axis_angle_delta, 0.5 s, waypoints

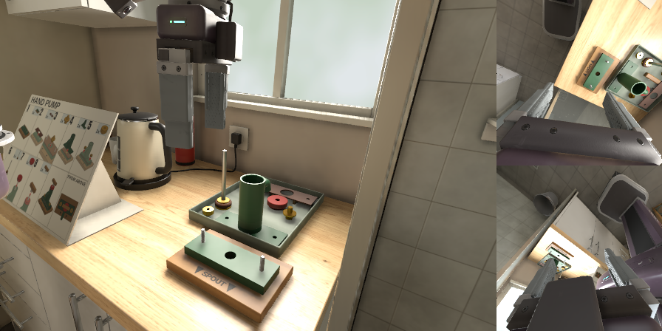R 342 -112 324, 3 43 -90, -80 -53 -28, 94. L 372 267 304, 0 0 -100, 0 100 0, 94. Base. Camera 505 -30 375, -21 91 -35, 97 25 6

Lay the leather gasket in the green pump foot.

right position: 0.0 0.0 0.0
left position: 0.0 0.0 0.0; rotation: -0.02 -1.00 0.03 0.1
base: 1.3 5.5 -12.4
